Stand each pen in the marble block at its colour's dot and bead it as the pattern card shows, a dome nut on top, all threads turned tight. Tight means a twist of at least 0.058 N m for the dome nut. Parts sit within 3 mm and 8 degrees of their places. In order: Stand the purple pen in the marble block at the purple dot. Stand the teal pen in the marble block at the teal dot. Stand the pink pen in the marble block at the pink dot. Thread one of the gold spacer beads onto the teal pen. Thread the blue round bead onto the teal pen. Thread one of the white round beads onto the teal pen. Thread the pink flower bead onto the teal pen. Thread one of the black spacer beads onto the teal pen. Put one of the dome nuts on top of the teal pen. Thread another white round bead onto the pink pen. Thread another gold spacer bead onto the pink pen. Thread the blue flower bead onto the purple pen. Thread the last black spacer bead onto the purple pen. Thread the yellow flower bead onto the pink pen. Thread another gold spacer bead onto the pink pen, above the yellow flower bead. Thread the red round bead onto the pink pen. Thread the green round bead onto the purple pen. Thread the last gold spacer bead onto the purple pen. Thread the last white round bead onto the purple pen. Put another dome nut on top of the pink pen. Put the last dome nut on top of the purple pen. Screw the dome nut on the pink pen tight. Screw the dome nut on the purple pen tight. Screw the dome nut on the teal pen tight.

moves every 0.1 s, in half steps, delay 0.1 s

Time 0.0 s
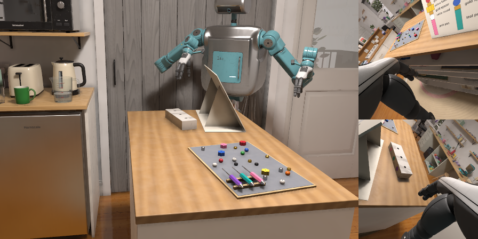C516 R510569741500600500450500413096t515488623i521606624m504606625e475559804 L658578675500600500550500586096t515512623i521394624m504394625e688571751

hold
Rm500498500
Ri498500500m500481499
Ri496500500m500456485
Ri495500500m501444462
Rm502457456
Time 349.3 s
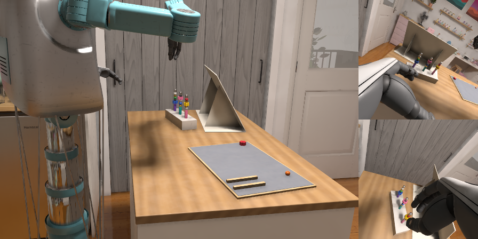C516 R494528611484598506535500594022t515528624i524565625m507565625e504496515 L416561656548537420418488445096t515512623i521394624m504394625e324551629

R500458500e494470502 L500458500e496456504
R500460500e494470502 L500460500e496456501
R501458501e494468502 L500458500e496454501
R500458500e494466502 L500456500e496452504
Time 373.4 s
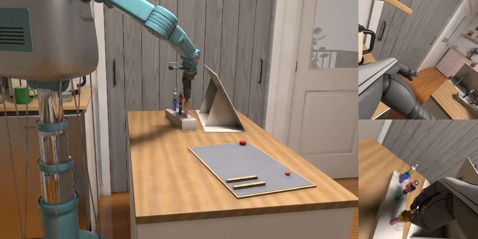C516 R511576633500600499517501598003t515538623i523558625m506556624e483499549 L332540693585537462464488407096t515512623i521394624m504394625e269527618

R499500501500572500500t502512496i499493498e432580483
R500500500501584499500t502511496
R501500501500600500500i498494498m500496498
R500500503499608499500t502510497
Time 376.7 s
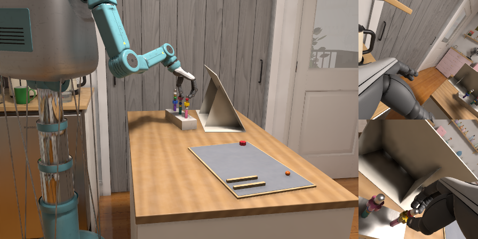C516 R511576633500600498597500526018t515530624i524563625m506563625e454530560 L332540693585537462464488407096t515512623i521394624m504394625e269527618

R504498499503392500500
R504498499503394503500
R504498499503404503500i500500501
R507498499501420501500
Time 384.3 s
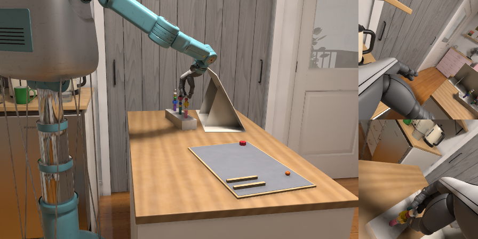C516 R512576633500600501432499573018t515531624i524563625m506564625e487504568 L332540693585537462464488407096t515512623i521394624m504394625e269527618

R500498500499500499500
hold
R501500501
hold
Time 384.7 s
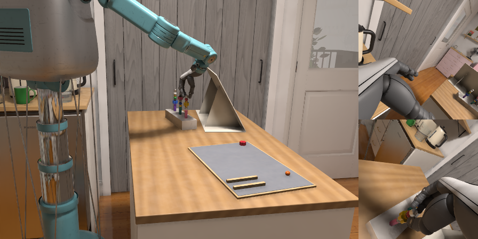C516 R512576633500600501432500573018t515531624i524563625m506564625e487504568 L332540693585537462464488407096t515512623i521394624m504394625e269527618

hold
R500502497
R500502497
R499502499
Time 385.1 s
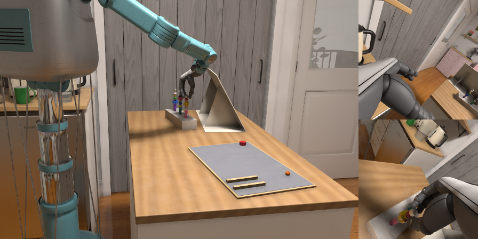C516 R512576633501600500432500573018t515531624i524563625m506564625e487504568 L332540693585537462464488407096t515512623i521394624m504394625e269527618

hold
hold
R500500500500502500500m500499500
R500500500500506500500t500504500i500496500m500495500
R500500500500508500500
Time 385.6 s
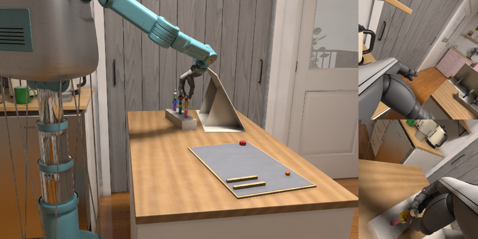C516 R512576633501600500432500574018t515531624i524563625m506563625e487504567 L332540693585537462464488407096t515512623i521394624m504394625e269527618

R501500499500508500500i500496500m500495500
R500500500500506500500t500503501i500496500
R500500500500514500500t500499500i500501500m500499500
R499500499500548500500t501509498i499496499m500495498
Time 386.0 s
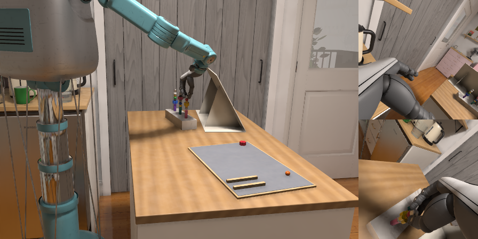C516 R512576633501600500437500578009t515534624i524559625m506558626e487504565 L332540693585537462464488407096t515512623i521394624m504394625e269527618

R500500497500584500500t502518493i498492497m500491496
R499500496500592500500t502520492i498489496m500490495
R497500500500584500500t502516494
R496498504501578501500t501513495i499491497m499493497e477502459
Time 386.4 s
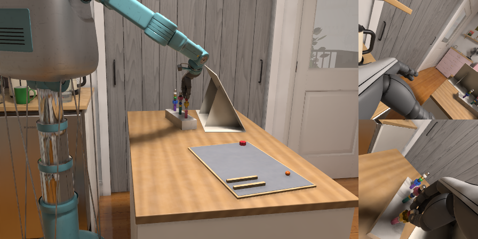C516 R512576632500600499488501599004t516538623i524558625m507555624e485499552 L332540692585537462464488407096t515512623i521394624m504394625e269527618

R496498504503574500500e451542466
R497500500501576499500t501512496i498493498m499494498
R499500499500580500500t501510497i498494498m500495498
R500500500500594500500t501508497i498495498
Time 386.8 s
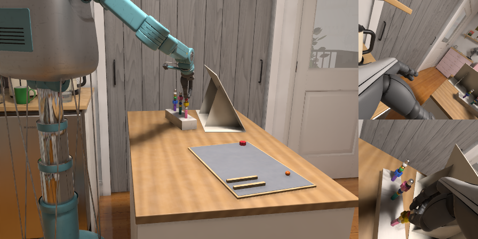C516 R511576633500600500542500591004t515538623i524557625m506555625e472511547 L332540692585537462464488407096t515512623i521394624m504394625e269527618

R500500503499606499500t501507497i499495498m500496498
R500500503499610499500t501507498
R498500504499610499500m500497499
R498500504497612500500t501510497m500496498
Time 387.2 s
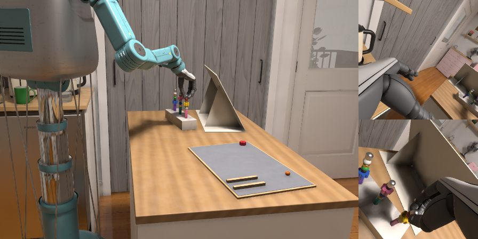C516 R511576633500600500593500537005t515536624i524557625m506555625e452531561 L332540693585537462464488407096t515512623i521394624m504394625e269527618

R498500504497612500500
R498500504497610500500t501509497
R498500507499610501500e491502628
R498500507499610501500
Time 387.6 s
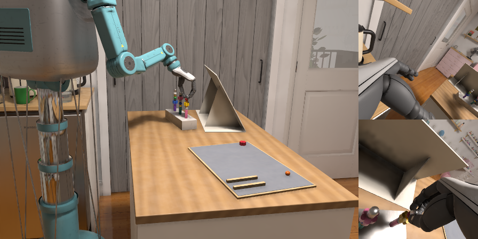C516 R511576633500600501591501458004t515537624i524557625m506555625e445536588 L332540693585537462464488407096t515512623i521394624m504394625e269527618

R501498504497610500500
R501498504499610501500
R498498504499596501500
R497498505499554501500
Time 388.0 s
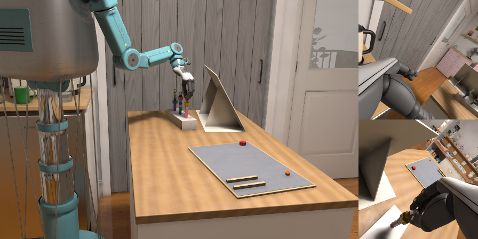C516 R512576633500600501532501405004t515537624i524557625m506555625e449529611 L332540693585537462464488407096t515512623i521394624m504394625e269527618

R497498503499518501500
hold
hold
hold
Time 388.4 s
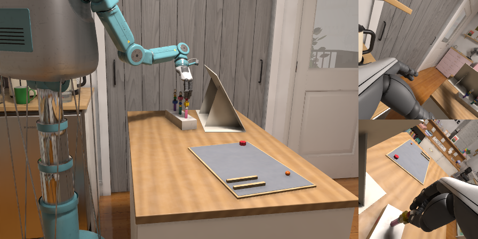C516 R511576634499600500517500401004t515537624i524557625m506555625e450527613 L332540692585537462464488407096t515512623i521394624m504394625e269527618

hold
R501498501
R503498503
hold
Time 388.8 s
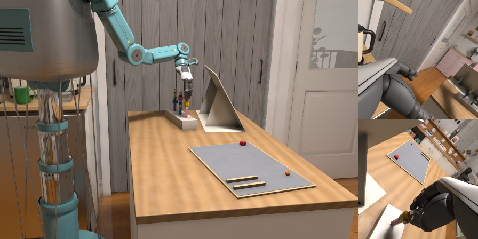C516 R511576634499600500517500402005t515537624i524557625m506555625e450527613 L332540693585537462464488407096t515512623i521394624m504394625e269527618

hold
hold
R500500500500496500500t501506498i499497499m500498499
R500500500500494500500t500501500i500499500m500499500
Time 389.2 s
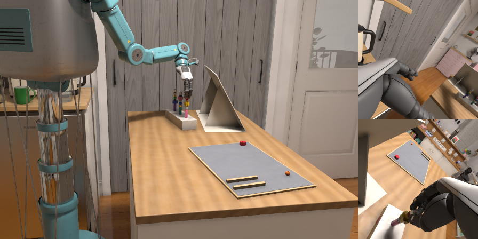C516 R511576634499600500519500402005t515537624i524557625m506555625e450527613 L332540693585537462464488407096t515512623i521394624m504394625e269527618

R499498501500494500500t500499500i500501500m500501500
R499500501500486500500t500499500i500501500m500501500
R499500499500450500500t500498500i500502500m500502500
R499500499501412499500t500498500i500503500m500503500
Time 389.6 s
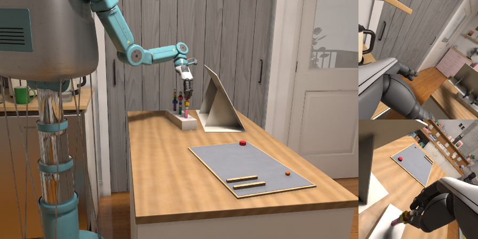C516 R512576634499600500536500407009t515534624i524559625m506557625e448530609 L332540693585537462464488407096t515512623i521394624m504394625e269527618

R497500497500394500500t500496500i500504500m500504500
R497500497500390500500t500497500i500503500m500504500e483530381
R500500497500390500500m500504500e504514368
R499502499501390501500i500501500m500503500
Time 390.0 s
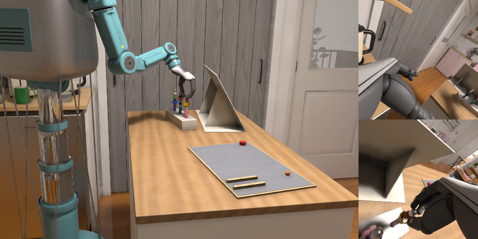C516 R511576634500600499592500460016t515531624i524563625m506562625e445536585 L332540693585537462464488407096t515512623i521394624m504394625e269527618

R500502497501390501500
R500500497501390501500t500499500e545466372
R500498497501390501500
R501500499501390501500
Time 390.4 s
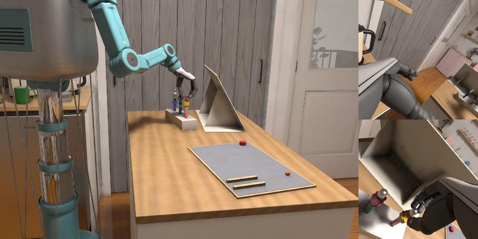C516 R510576633500600498592501540018t515530624i524563625m506563625e454530560 L332540693585537462464488407096t515512623i521394624m504394625e269527618

R504498499504392502500
R503498497503396503500
R503498497501406501500
R507498499501418501500
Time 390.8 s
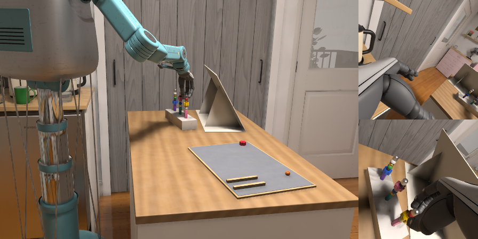C516 R510576633501600499539501592018t515530624i524563625m506563625e474509547 L332540692585537462464488407096t515512623i521394624m504394625e269527618

R510498499501426501500e570426521
R511498498501428501500e540468534
R508498501501426501500
R504498502501420501500
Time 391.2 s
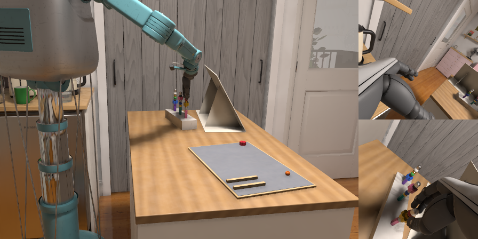C516 R511576633500600499485501599018t515530624i524563625m506563625e484501553 L332540693585537462464488407096t515512623i521394624m504394625e269527618

R503498503501408501500
R503498503500406500500
R501496501501438499500
hold
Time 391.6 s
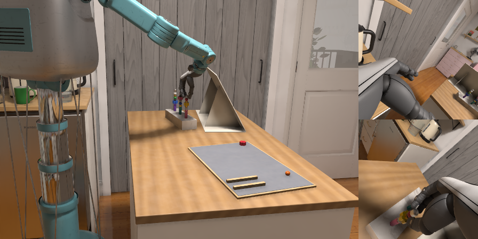C516 R512576634500600501433500574018t515530624i524563625m506563625e487504568 L332540693585537462464488407096t515512623i521394624m504394625e269527618

R500500497
hold
Rt500502500i500498500m500497500
R501502501499504501500t500504500i500496500m500496500
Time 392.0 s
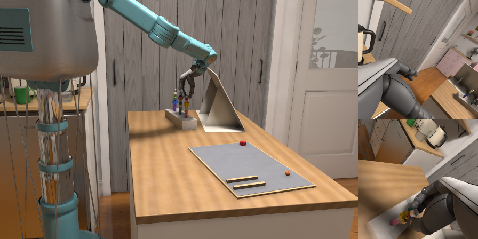C516 R512576633500600501432500573018t515530624i524563625m506563625e487504568 L332540693585537462464488407096t515512623i521394624m504394625e269527618

R500500500500506500500m500496500
R500500500500506500500t500503500i500496500m500496500
R500500500500508500500t500503500i500497500
R500502500500508500500t501502500i500499500m500499500
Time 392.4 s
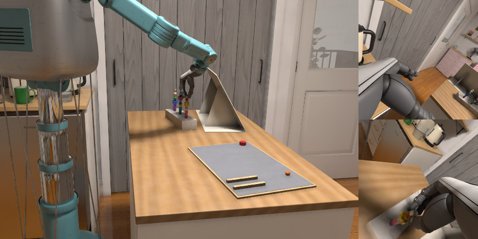C516 R512576633500600500435500576009t515534624i524558625m506558625e487504567 L332540692585537462464488407096t515512623i521394624m504394625e269527618

R500500500500516500500t502512496i499495498m500495497
R499500499499552499500t503521492i498490496m499491495
R500502497499586499500t502520492m499491495
R499500496500592500500t502518493m499491496
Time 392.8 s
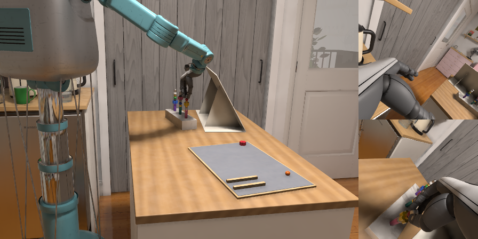C516 R512576633501600499466501594004t516538623i524557625m506557624e485502558 L332540693585537462464488407096t515512623i521394624m504394625e269527618

R499498499503584500500t501516494m500492497
R497498503503576500500t501515494e476506457
R496500504501574501500t501514495m500494498e451546469
R499500501500576500500t501513495m500495498
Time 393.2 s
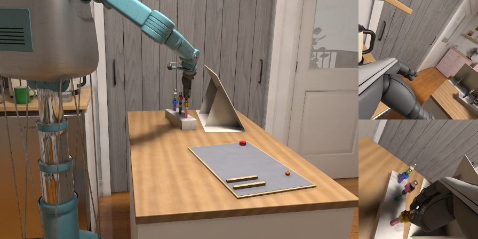C516 R511576633499600499523501597003t515538623i524557625m506555624e480503548 L332540693585537462464488407096t515512623i521394624m504394625e269527618

R499498501499582499500t501511496i498492497
R499500501499596499500t501510496m501496498e399608525
R500500503501606499500t501510497i498493498
R500500503500610500500t501509497
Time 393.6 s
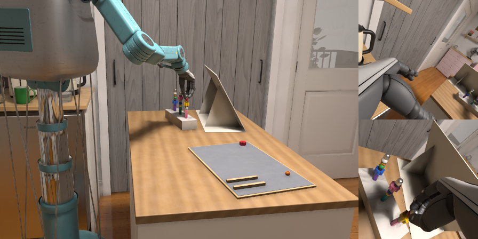C516 R511576633500600500579500562004t515538623i524557625m506556624e461523552 L332540693585537462464488407096t515512623i521394624m504394625e269527618

R500500503499612499500
R498500504497612500500i498494498m500497499
R497500505497610500500t501509497e461534625
R497500505497610500500
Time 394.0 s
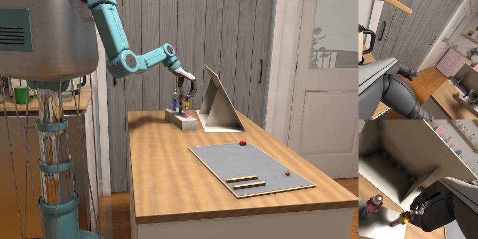C516 R511576633500600501599500485005t514537623i523557625m507556625e447536575 L332540693585537462464488407096t515512623i521394624m504394625e269527618

R500500506499610501500t502508497i499495498
R500500506499610501500
R498500504499610501500t504508498
R500500503499610501500t504510497
